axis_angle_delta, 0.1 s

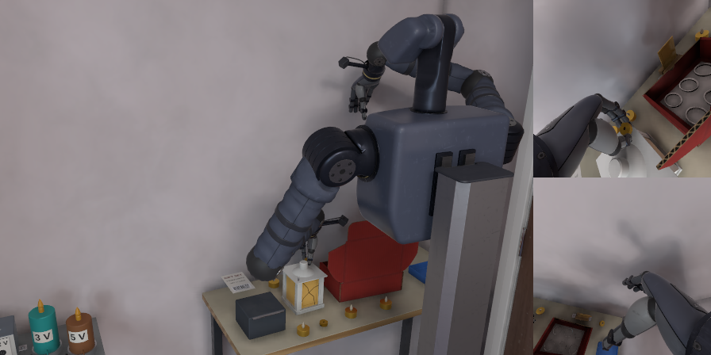R 551 -124 1378, 0 0 -100, 98 -20 0, 96, tips 15 -12 123, 21 106 124, 4 106 125, -13 107 122, -28 104 102. L 493 66 916, 0 0 -100, -97 23 0, 18, tips 15 -30 124, 24 -63 125, 6 -62 126, -10 -43 56, -22 -42 51. Camera -878 737 1721, 88 -34 -33, -36 -93 0

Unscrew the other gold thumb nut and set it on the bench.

right position: 0.0 0.0 0.0
left position: 0.0 0.0 0.5; rotation: 0.02 0.01 -1.00 21.9; gripper: 2.2; thumb: 0.0 0.2 0.0; index: 0.0 -0.4 0.0; middle: 0.1 -0.4 0.0; ring: 0.0 0.0 0.0; little: 0.1 0.1 0.0
